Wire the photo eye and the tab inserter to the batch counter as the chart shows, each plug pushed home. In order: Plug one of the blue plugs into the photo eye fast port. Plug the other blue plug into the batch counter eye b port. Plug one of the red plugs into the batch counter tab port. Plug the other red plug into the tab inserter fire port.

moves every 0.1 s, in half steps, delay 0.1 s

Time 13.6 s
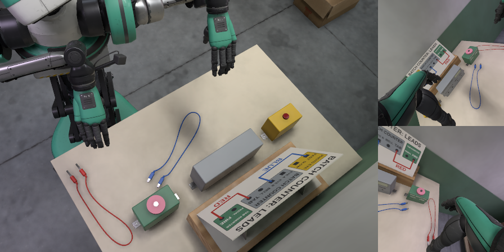C565 R454719350501600500526500403096t515488623i521606624m504606625r487607622l472604602e363683356 L530704402499600500474500597096t515512623i521394624m504394625r487393622l472396602e528719480

hold
B502498506
B508492521
B516486538
B520483548
B520484548
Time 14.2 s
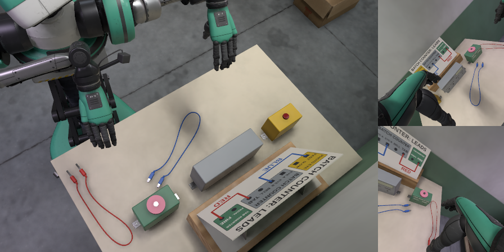C565 R459719349501600499533499406096t515488623i521606624m504606625r487607622l472604602e367683350 L531703407499600499466500594096t515512623i521394624m504394625r487393622l472396602e524719484

B515487538
B508493521
hold
hold
hold
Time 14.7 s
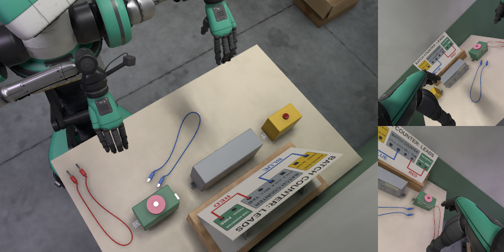C565 R464719348501600500542500409096t515488623i521606624m504606625r487607622l472604602e374683338 L531704412499600499458500591096t515512623i521394624m504394625r487393622l472396602e516719489

hold
hold
hold
hold
hold
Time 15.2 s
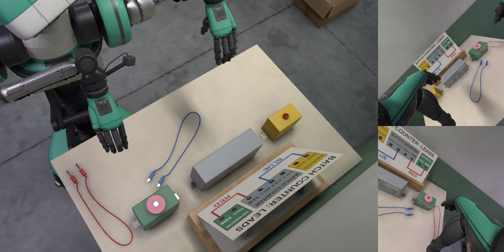C565 R464719347501600500542500409096t515488623i521606624m504606625r487607622l472604602e374683338 L531704411499600500458500591096t515512623i521394624m504394625r487393622l472396602e516719489

Li499500500m500504500
Li498500500m500524497r500516501l500505502
Li496500500m501551480r500543492l502529507
Li495500500m502556456r502563465l506558492
Lm502536456r503550448l507559464
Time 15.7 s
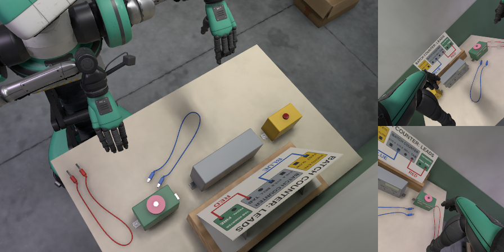C565 R464719347501600500542500409096t515488623i521606624m504606625r487607622l472604602e374683338 L531704412499600500458500591084t515512623i518395624m505432615r487423619l473413608e516719489

Lm501513472r503524456l505535455
Lm501503491l502509465
Lm500501495l500500488
Lr500499496l501500495
Ri499500500m500496500 Ll500500497
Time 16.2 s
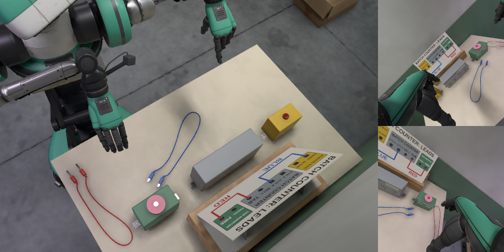C565 R464719347501600500542500409096t515488623i521606624m504606625r487607622l472604602e374683338 L531704412499600500458500591071t515512623i515396624m506457576r491461569l479462562e516719489

Ri497500500m500476497r500484501l500495502 Lr500500498
Ri496500500m501449480r500456492l502471507 Lr500500499
Ri495500500m502444456r502437465l506442492
Rm502464456r503451448l507441464
Rm501486472r502477456l505465455
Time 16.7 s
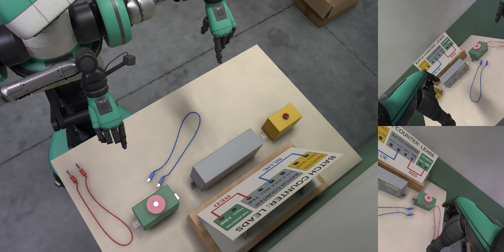C565 R464719347501600500542500409074t515488623i516605624m505549595r488551602l475560605e374683338 L531704412499600500458500591071t515512623i515396624m506456575r491460566l479461560e516719489

Rl501491468
Rm500499495r500500495l500501486
Rr500500498
Rr500500498l501500496
hold
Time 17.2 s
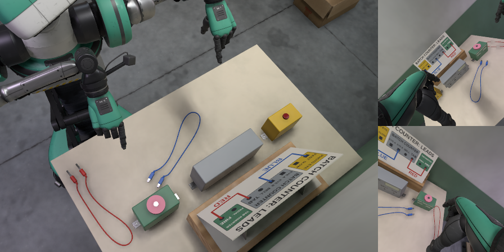C565 R464719347501600500542500409072t515488623i515605624m506544575r490540568l479539561e374683338 L531704412499600500458500591071t515512623i515396624m506456575r491460566l479461560e516719489

Rr500500498
hold
Rr500501499
Ri500498501 Li500501500
R501512497501496497500t500506502i500488502 Lt500494501i500506501
R506530494504490494500t500511501i500483499 Lt500489502i500511501
R513558487509482489500t500511501i500486497 Lt500488501i500509500
R520584483514474485500t500511500i500490491 Lt500489500
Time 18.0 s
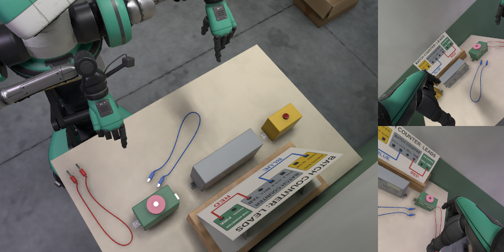C565 R465722347503600501545500411061t515493624i515594626m506544575r490540566l479539560e373685337 L531704412499600499458500591062t515507624i515404627m506456575r491460566l479461560e516719489

R523604480515468480500t500509496i501490484 Lt500490494i500507491
R526618477518464477500t500511490i501489486 Lt500489487i500509485
R528624476520462477500t500512483i501490491 Lt500488483i500510483
R529624474518464479500t500510486i501490498 Lt501491487i501509489
R529624474517466482500t501511491i501495500 Lt501489493i501510495
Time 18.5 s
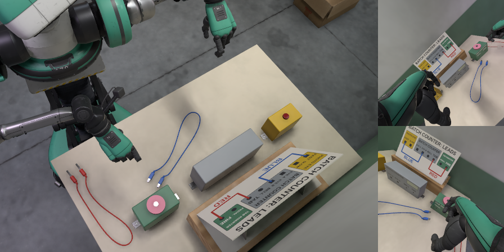C565 R473753341517596520572502430031t516513612i516574608m506544575r490540566l479539560e362711328 L531704412499600499458500591033t516486611i516421610m506456575r491460566l479461560e516719489

R529626474517470482500t501510497i500495500 Lt501490498i501510499
R526622477516474484500t501510499i500496500 Lt501495499i501505500
R525614479515476487500t500500499i500497499m500500499r500500499l500500499 Li500505500
R522592482511480490500t501506497i502490496m500500497r500500497l500500498 Li500503500
R516566484508486493500t500499500i500499500m501500500r500500499l500501500 Lt499500500
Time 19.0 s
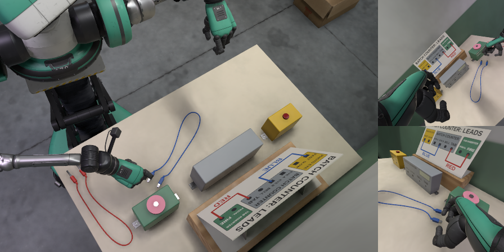C565 R480782336521590538587501450016t517525607i517567608m506543574r490540566l479539560e363729329 L531704412499600500458500591018t517477607i517431608m506456575r491460566l479461560e516719489

R510538491504494494500t501502500m500500501r500500501l500500501 Lt500497500i500501500
R503516497501498497500t500501500i500501501m500500501r500500501l500500501 Lt500496500
Rt500502500i499502500m500500501r500500501 Lt500497499i500504498m500500499
Ri500501500 Lt500498500i500501500m500500499
Lt500498499i500503499
